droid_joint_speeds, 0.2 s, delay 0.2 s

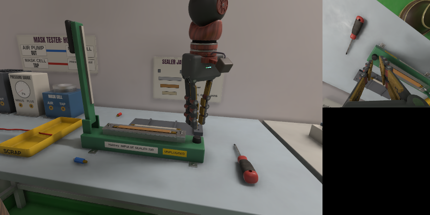R joints 50 8 44 83 8 38 -78, 428 -437 127, 14 -3 -99, -36 93 -8, 22. Torso joints 268. Base. Camera -34 -313 296, 96 -4 -29, -4 -100 3

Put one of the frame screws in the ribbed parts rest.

[-0.19, 0.10, -0.03, -0.07, -0.21, 0.14, -1.51, 0.83, 0.000, 0.000, 0.000, 0.00]
